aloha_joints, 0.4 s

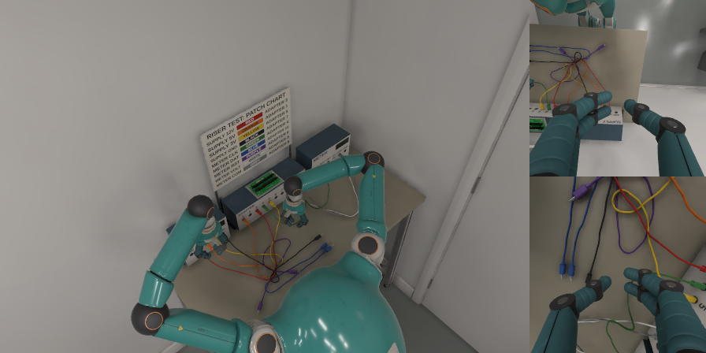R joints 119 79 -79 126 106 -87 51, 404 -194 970, 2 -2 -100, 93 37 1, 16, tips 0 -17 145, 12 16 146, -12 16 147. L joints 158 77 -83 106 134 -109 -20, 350 185 1222, 6 0 -100, -1 100 0, 16, tips 0 17 145, 12 -16 146, -12 -17 147. Torso joints 412. Base. Camera -342 419 2305, 56 -37 -74, -62 -78 -8
[2.758, 1.352, -1.453, 1.849, 2.345, -1.909, -0.356, 0.13, 0.000, 0.017, 0.145, 0.012, -0.016, 0.146, -0.012, -0.017, 0.147, 2.072, 1.380, -1.381, 2.199, 1.849, -1.520, 0.892, 0.13, 0.000, -0.017, 0.145, 0.012, 0.016, 0.146, -0.012, 0.016, 0.147, 0.412, 0.000, 0.000, 0.000]

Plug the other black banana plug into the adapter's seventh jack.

[2.757, 1.351, -1.453, 1.847, 2.344, -1.910, -0.358, 0.13, 0.000, 0.017, 0.146, 0.012, -0.016, 0.146, -0.012, -0.016, 0.146, 1.986, 1.673, -1.397, 2.369, 1.828, -1.476, 1.139, 0.13, 0.000, -0.017, 0.146, 0.012, 0.017, 0.147, -0.012, 0.016, 0.147, 0.412, 0.000, 0.000, 0.000]
